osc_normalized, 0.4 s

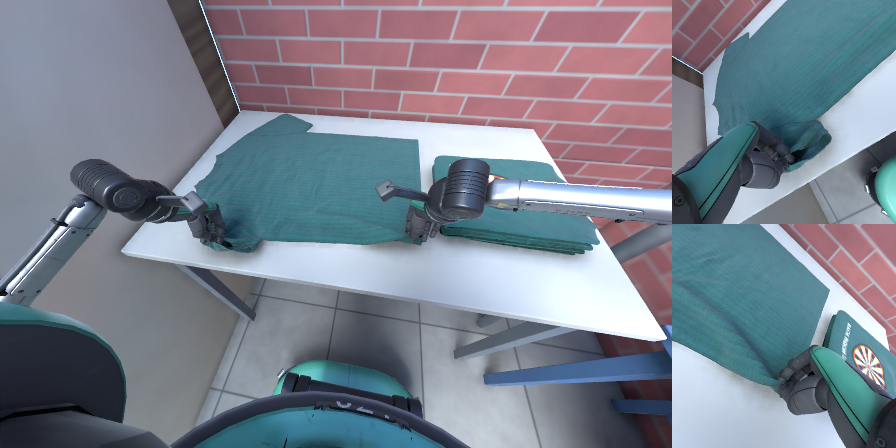R 444 -96 843, -21 1 -98, 98 0 -21, 0, tips 14 49 120, 21 58 126, 3 57 125, -13 51 122, -28 53 109. L 356 340 856, -25 0 -97, -97 0 25, 0, tips 13 -55 118, 23 -55 125, 4 -60 127, -12 -50 122, -28 -51 109. Base. Head 10 45. Camera 140 14 1271, 59 12 -80, 17 -98 -2

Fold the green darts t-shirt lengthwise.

[-0.067, -0.004, -0.003, -0.003, 0.020, -0.002, 1.00, 0.000, 0.000, 0.000, 0.000, 0.000, 0.000, 0.000, 0.000, 0.000, 0.000, 0.000, 0.000, 0.000, 0.000, 0.000, -0.048, 0.004, -0.003, -0.009, 0.046, 0.000, 1.00, 0.000, 0.000, 0.000, 0.000, 0.000, 0.000, 0.000, 0.000, 0.000, 0.000, 0.000, 0.000, 0.000, 0.000, 0.000, 0.000, 0.000, 0.000, 0.000, 0.000]
